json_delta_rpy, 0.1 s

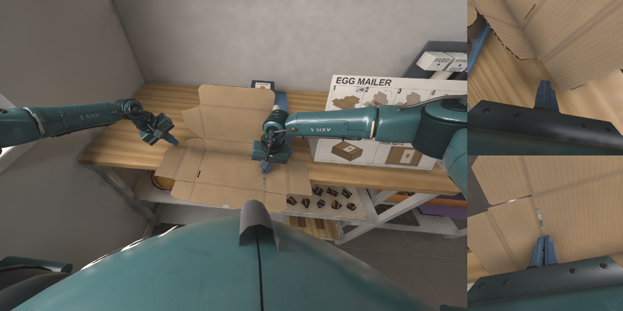R 467 -70 855, 0 0 -100, 6 100 0, 2. L 558 292 868, 27 -35 -90, -54 72 -45, 0. Base. Head 6 50. Camera 101 8 1356, 64 7 -76, 10 -99 0

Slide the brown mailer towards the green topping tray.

{"right": {"grip": 0.00}, "left": {"position": {"x": 3.4, "y": -4.5, "z": 4.7}, "rotation": {"roll": -4.7, "pitch": 2.0, "yaw": -1.8}}}
